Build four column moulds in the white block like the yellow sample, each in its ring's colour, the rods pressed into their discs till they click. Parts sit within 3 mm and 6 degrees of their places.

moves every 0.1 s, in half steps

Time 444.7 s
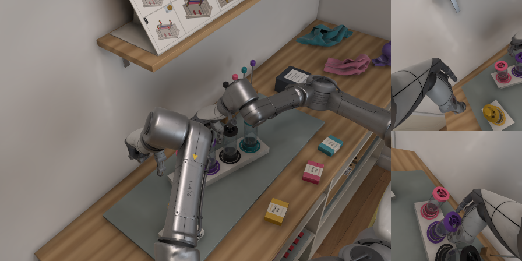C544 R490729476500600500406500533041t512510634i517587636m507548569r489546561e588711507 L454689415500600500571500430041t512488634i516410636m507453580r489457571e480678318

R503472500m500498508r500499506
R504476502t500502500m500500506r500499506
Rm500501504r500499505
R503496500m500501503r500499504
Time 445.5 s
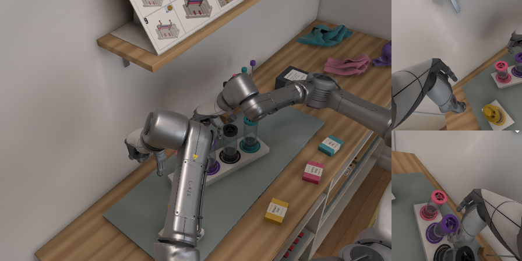C544 R490725476500600500406500533042t512511634i516590636m507547580r489544571e587709507 L454689415500600500571500430041t512488634i516410636m507453580r489457571e480678318

R510464519t500502500i500496500
R515456541t501506500i500492500
R520456564500502500500t501509500i500490500
R526462585t501509500i500495500
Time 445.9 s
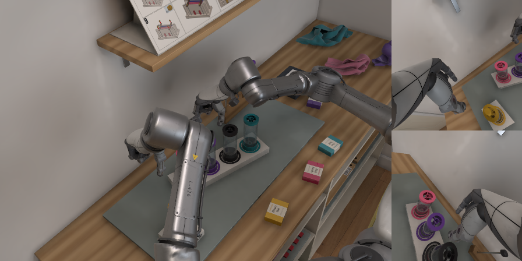C544 R493716486500600500406500534031t513517634i516581636m507547580r489544571e591704510 L454689415500600500571500430041t512488634i516410636m507453580r489457571e480678318

R532468597t501507500i500495500
R533476601t499497500
R532480603t500501500i501491499m500500499r500500499
R532484603500500500500t500500499i500498500m499500500r501500500e539486521 Le498502504
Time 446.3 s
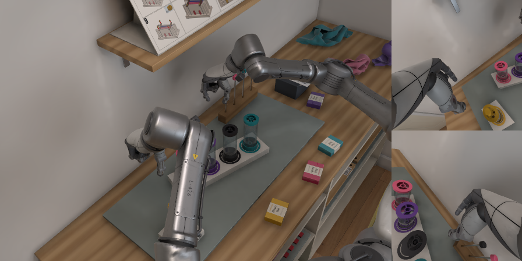C544 R499712508500600500406500534025t513520634i517575635m507547580r489544571e600702516 L454689415500600500571500430041t512488634i516410636m507453580r489457571e480678317

R532486603t501505500
R533490604i500498500
R533496604t501509499i501491498m500500498r500500498
R530502598t500501500i500501500m501500500r499500500
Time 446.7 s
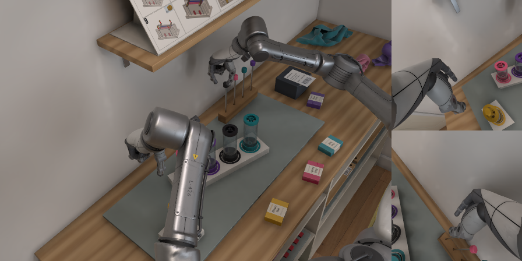C544 R505710531500600499406500533016t515527634i517571635m506547579r490544570e608699519 L454689415500600500571500430041t512488634i516410636m507453580r489457571e480678317

R528510587t500500501m500500501
R523520570t499498501
R517528550
R511530526
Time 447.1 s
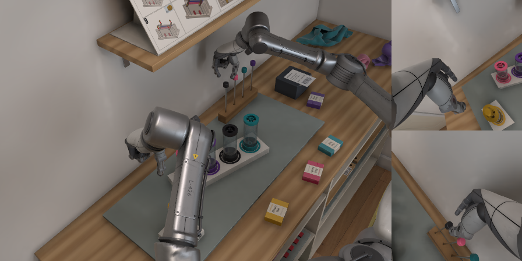C544 R509716545500600499406500534021t514525635i517577636m506547580r489544571e612701521 L454689415500600500571500430041t512488634i516410636m507453580r489457571e480678317

R505526509
R503514500
R501506499
hold
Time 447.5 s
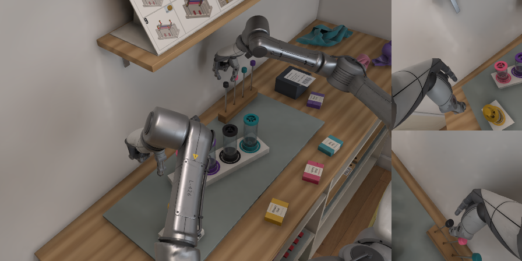C544 R509719545500600500406500534021t514525635i517577636m506547580r489544571e613703521 L454689415500600500571500430041t512488634i516410636m507453580r489457571e480678317

hold
hold
hold
hold
R502498496
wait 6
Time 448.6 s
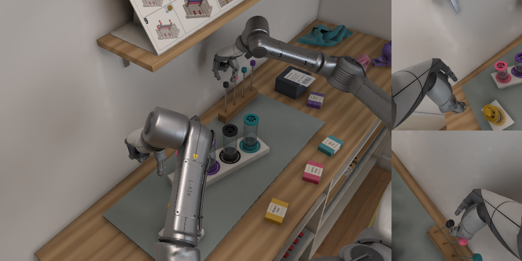C544 R509719545500600500406500534021t514525635i517577636m506547580r489544571e613704521 L454689415500600500571500430041t512488634i516410636m507453580r489457571e480678317

R504510499t501506500i500496500
R504520499t501507500i499494500
R503524500t501507500
R503522500t501506500i500494500
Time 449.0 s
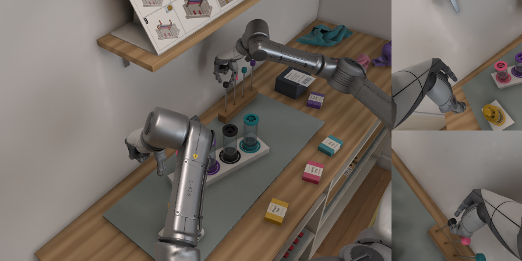C544 R509722545500600500406500534012t515531635i516572636m506547580r489544571e614706521 L454689415500600500571500430041t512488634i516410636m507453580r489457571e480678317

R504516499t501505500i501493500
R504506499t501505500i501493500
Rt501508498i501492498
Rt503524491i504478491m500500497r500500498
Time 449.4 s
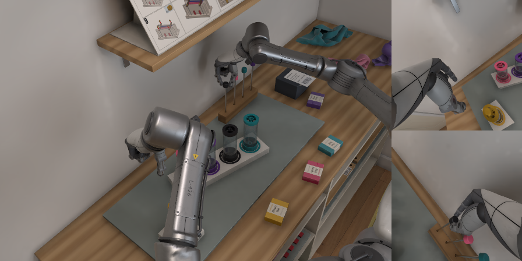C544 R510724545500600500406500534007t516534635i517568636m506547580r489544571e614707522 L454689415500600500571500430041t512488634i516410636m507453580r489457571e480678317

Rt505537482i507465482r500500497
Rt505540479i507461479m500500496r500500497
R501484499t505540480i507460479m500500497r500500497
R501468499t505540480i508461479m500500497r500500497
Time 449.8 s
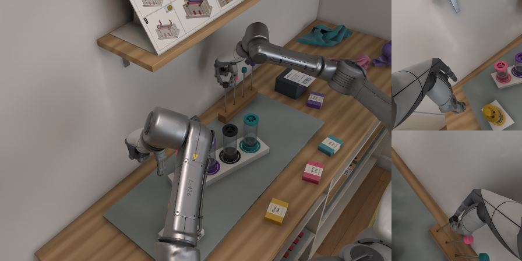C544 R509724545500600500406500534004t516537634i517567635m506548576r489544568e614707521 L454689415500600500571500430041t512488634i516410636m507453580r489457571e480678317

R504454499t505540480m500500497r500500497
R504454499t505540480m500500497r500501497
R501464499t505540480m500500497r500501497
R504478496t505540480m500500497r500501497
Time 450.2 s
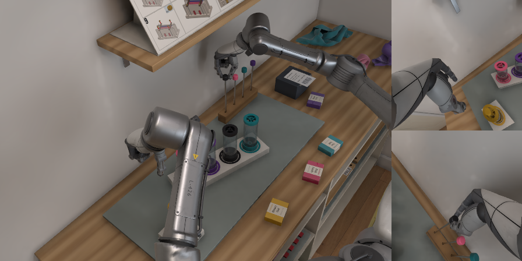C544 R509715545500600500406500534004t516537634i517567635m507548572r489545564e612702521 L454689415500600500571500430041t512488634i516410636m507453580r489457571e480678317

R517482486t505540480m500500497r500501497e508490503
R534478475t505540480m500500497e528490509
R553476460t505540480m500501497r500501499
R566476448t505540480r500501499
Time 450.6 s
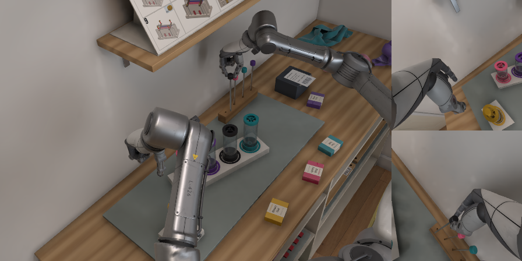C544 R516711540500600500406500534004t516537634i517567635m507548569r489546561e619701523 L454689415500600500571500430041t512488634i516410636m507453580r489457571e480678317

R575474439499500499500t505540480
R582476435t505540480
R581478437t505540480
R573478441t505540480
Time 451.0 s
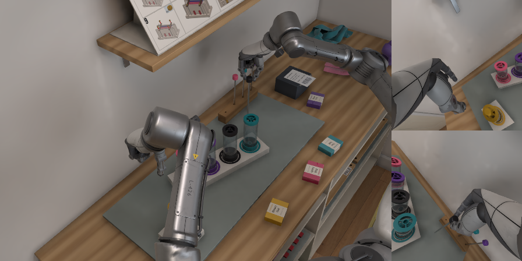C544 R532706527500600501406499534005t516537634i517567635m507549568r489546560e633700526 L454689415500600500571500430041t512488634i516410636m507453580r489457571e480678318

R562482449t505540480
R552484459t505540480
R537488470t505540480
R526492478t505540480
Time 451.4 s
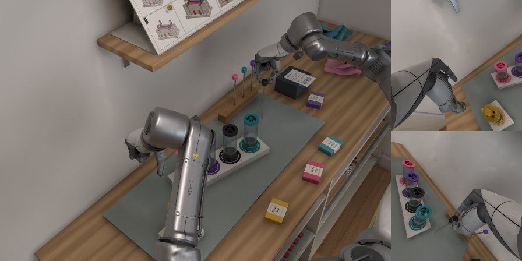C544 R543703518500600501406500534005t516537634i517567635m507549568r489546560e642698527 L454689415500600500571500430041t512488634i516410636m507453580r489457571e480678318

R514496489t505540480
Rt505540480
Rt505540480
Rt505540480
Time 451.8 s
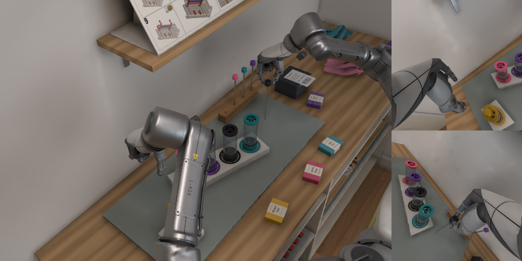C544 R545703517500600500406500534005t516537634i517567635m507549568r489546560e643698527 L454689415500600500571500430041t512488634i516410636m507453580r489457571e480678318

R500496497t505540480
R486488494t505540480
R468478492t505540480
R448466486t505540480
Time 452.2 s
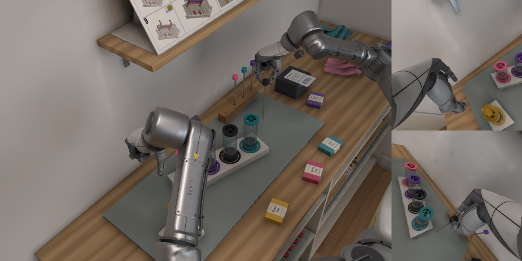C544 R541701516501600500406501534005t516537634i517567635m507549568r489546560e639697526 L454689415500600500571500430041t512488634i516410636m507453580r489457571e480678318

R433456479t505540480
R424448470499500501500t505540480
R420440460t505540480
R426438449t505540480
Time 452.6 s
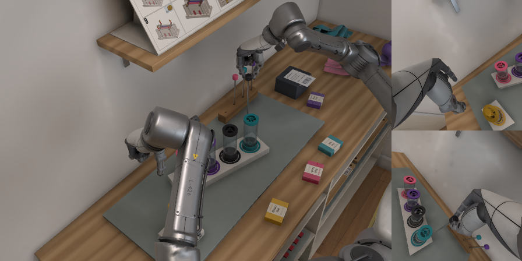C544 R525691510501600498406501534005t516537634i517567635m507549568r489546560e620690522 L454689416500600500571500430041t512488634i516410636m507453580r489457571e480678318

R435438438t505540480
R452444430t505540480
R465454426500500503500t505540480
R475478433t505540480
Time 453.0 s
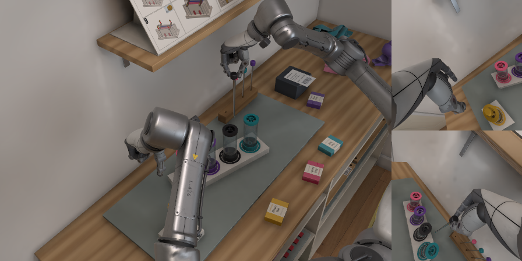C544 R513679496501600499406501534005t516537634i517567635m507549568r489546560e604681515 L454689415500600500571500430041t512488634i516410636m507453580r489457571e480678318

R483498447t505540480e472492485
R494514470t505540480
R500522489t505540480
R503518497t505540480
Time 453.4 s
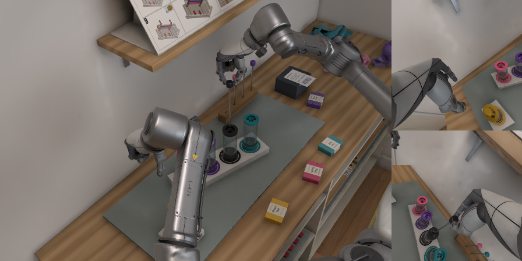C544 R510681488500600499406500534005t516537634i517567635m507549568r489546560e601681513 L454689415500600500571500430041t512488634i516410636m507453580r489457571e480678317

R503506500t505540480
R503500500t505540480
Rt505540480
Rt505540480
